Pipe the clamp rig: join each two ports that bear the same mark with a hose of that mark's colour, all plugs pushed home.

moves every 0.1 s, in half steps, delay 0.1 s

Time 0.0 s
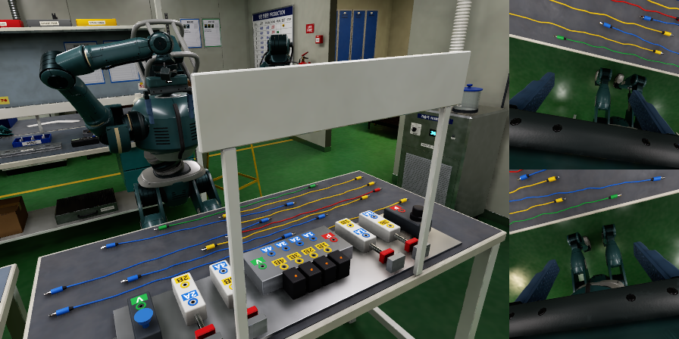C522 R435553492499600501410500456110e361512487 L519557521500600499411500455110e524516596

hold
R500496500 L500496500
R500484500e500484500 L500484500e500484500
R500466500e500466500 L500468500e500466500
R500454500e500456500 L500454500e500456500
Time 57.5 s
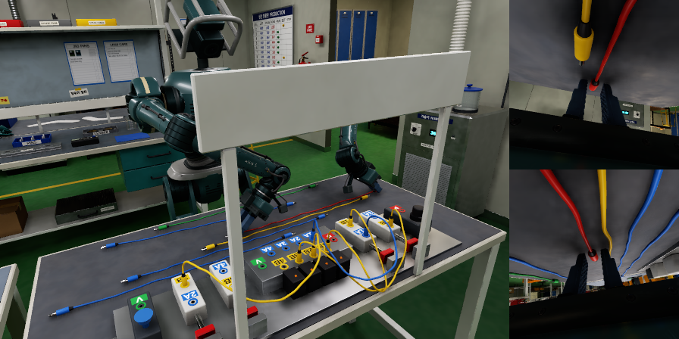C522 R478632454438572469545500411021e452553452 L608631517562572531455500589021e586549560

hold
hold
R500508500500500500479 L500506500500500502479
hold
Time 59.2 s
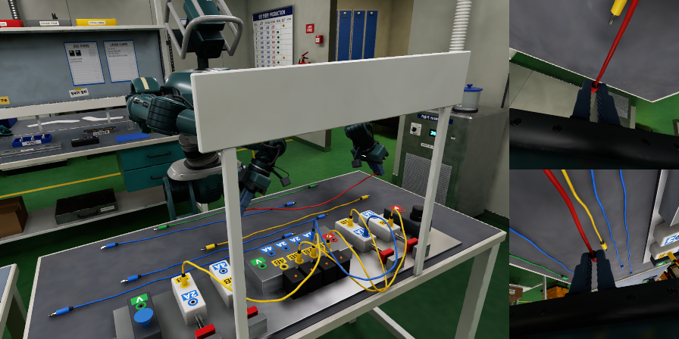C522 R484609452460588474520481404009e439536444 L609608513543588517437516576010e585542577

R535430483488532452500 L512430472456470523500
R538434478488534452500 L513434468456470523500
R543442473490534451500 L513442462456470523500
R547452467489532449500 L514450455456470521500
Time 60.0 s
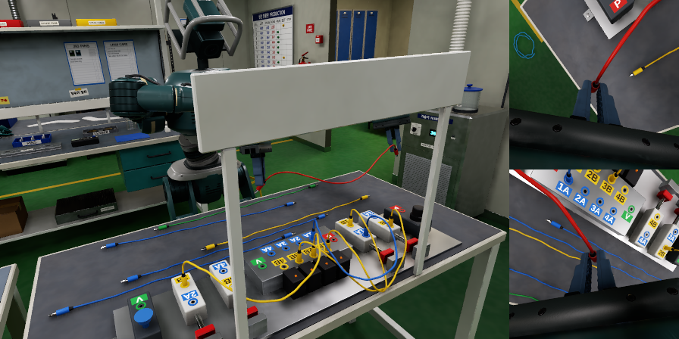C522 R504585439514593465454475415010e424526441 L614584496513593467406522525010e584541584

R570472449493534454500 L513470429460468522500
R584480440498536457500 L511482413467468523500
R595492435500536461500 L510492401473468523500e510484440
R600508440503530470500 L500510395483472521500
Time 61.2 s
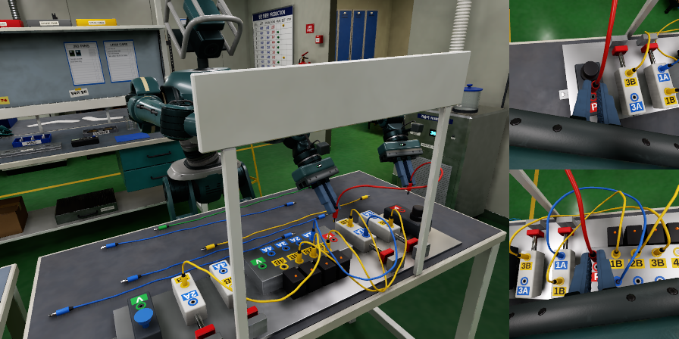C522 R545606425541573446420501440010e449547449 L605604458508573432401499487010e586546567

R500528506492500494500 L493528504491500498500
R501512504 L497512503
hold
R500500500
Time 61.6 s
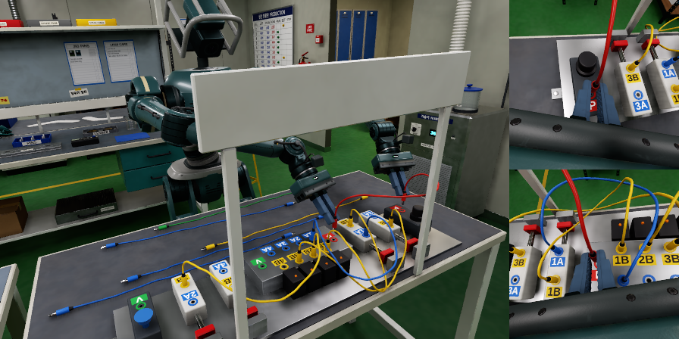C522 R545610426543570443420501440010e450549450 L604608459509570429401500487010e586547568

hold
hold
hold
L501500498
hold
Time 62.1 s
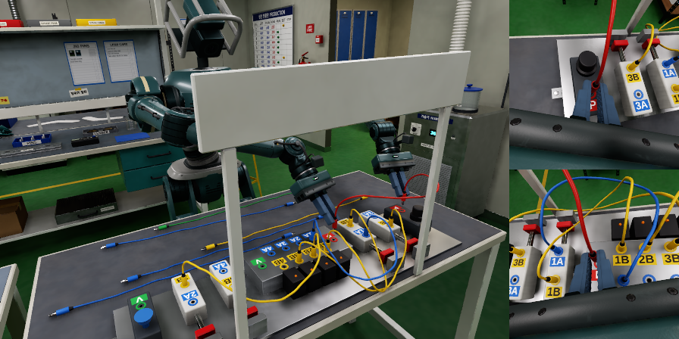C522 R545609426543570443420501440010e450549450 L604608459509570429401500487010e586547568

hold
L500500500
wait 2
R500508498 L498506500
R498514499 L498514500
R498522499 L498520500
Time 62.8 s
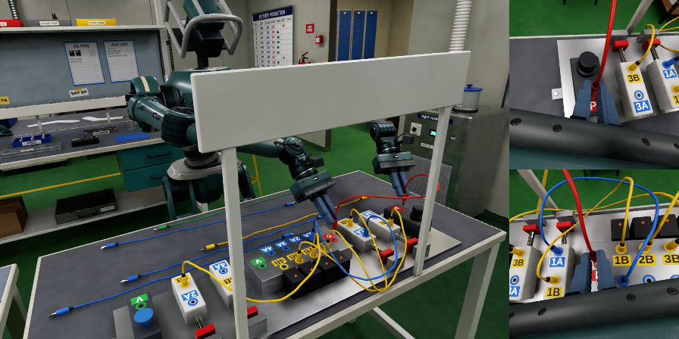C522 R545610426543570443420501440009e450550450 L604609459509570429401500487010e586547568

R498526500 L498522500
R500526500 L500522500
R500522500 L500522502
R500516500
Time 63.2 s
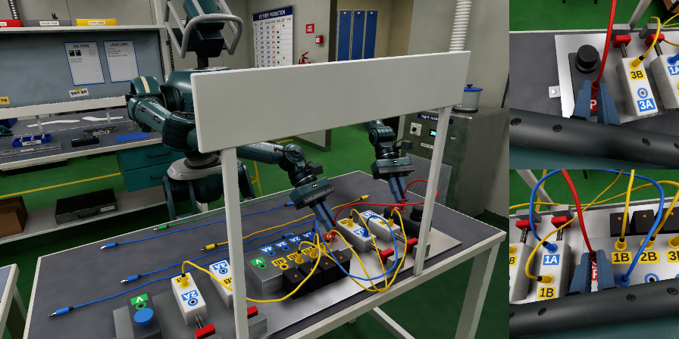C522 R545616426543570443420501440009e450553450 L604614459509570429401499487010e586549567

hold
hold
L500506500
R500514500 L500514502
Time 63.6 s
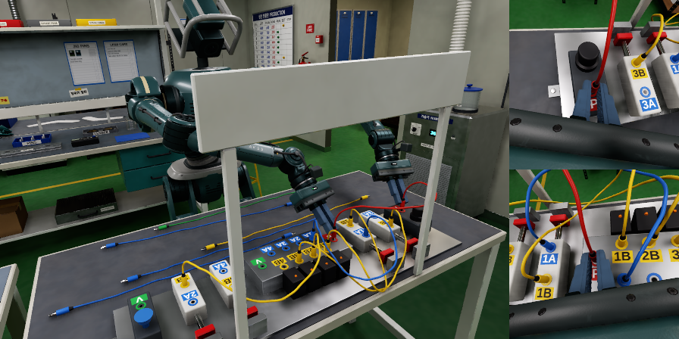C522 R545616426543570443420501440009e450553451 L604614459509570429401500487010e586549566

R498524500 L500524502
R498526500 L500528502
R498526500 L500526502
R498532500 L500530502
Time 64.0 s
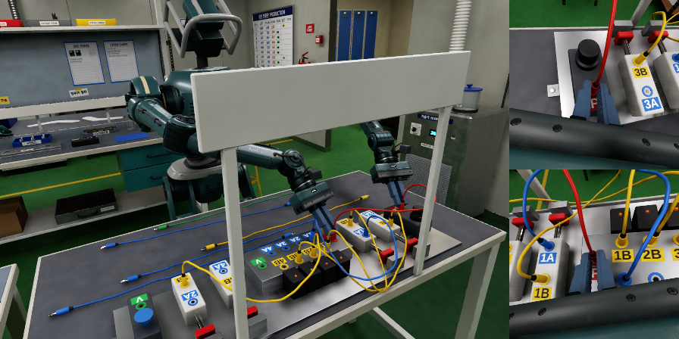C522 R544618426544569442420501440009e450555451 L604616459509568428401500487010e586550566

R498532500 L500534502
R498534500 L499534502
R498538500 L499538502
R498540500 L499540504
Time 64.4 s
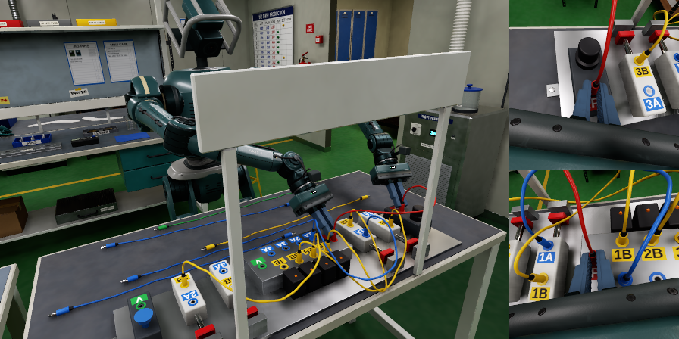C522 R545619426545567441420501440010e451556451 L604617459510567427401500487010e586551566

hold
hold
R498520500 L499524502
R498502500508500506513 L499510502509502502513
R498498500 L499506504
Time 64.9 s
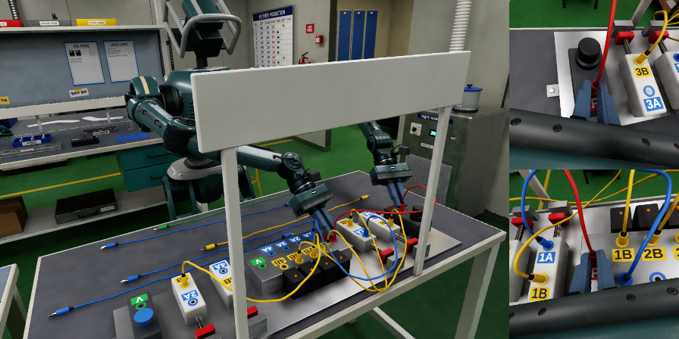C522 R545619426544568442420501440010e450556451 L604617459510568427401500487010e586551567

hold
hold
R498498500
R495494505 L501494504
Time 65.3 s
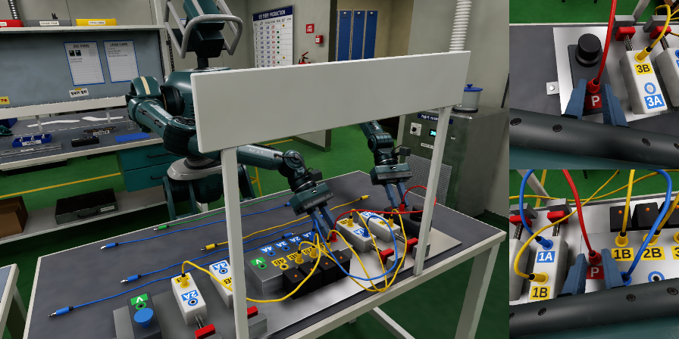C522 R544618426543570443420501440023e450555451 L604618459509570429401500488023e586550566

R491486513 L499486513
R485472522501498504500 L497470528502502500500
R477460531502496508500 L496458540508504498500
R464448538504490516500e481452482 L492448551515508492500
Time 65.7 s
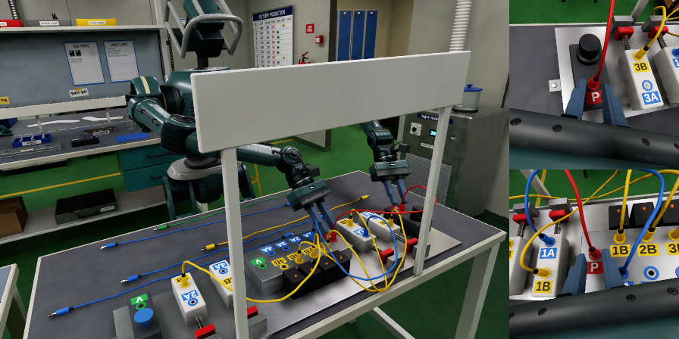C522 R541613430542572444421499439023e447551448 L604612465508571430401501489023e586548573

R455448542506484523507e477442481 L489448556522514488507
R443460537508478533500 L485462553529520484500
R435480529508474541500 L483480546536524481500
R426502519510470549500 L479502540542528479500
